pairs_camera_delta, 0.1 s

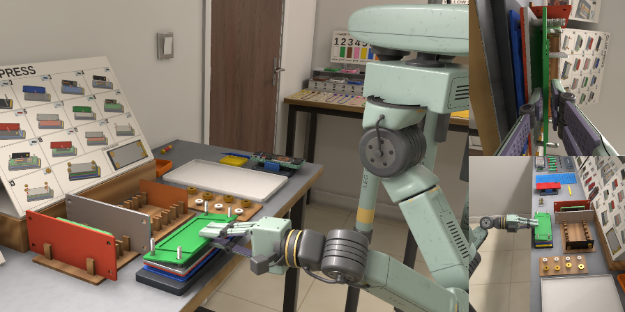R -40 150 831, -89 -5 45, -8 -96 -25, 11. Base. Camera 1306, 3 -95 -31

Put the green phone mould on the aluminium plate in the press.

position x=+2 y=+1 z=-1 rotation rx=+0.1 ry=+0.0 rz=+0.1 grip=+10 | base forward=+0 left=+0 turn_left=+0.0
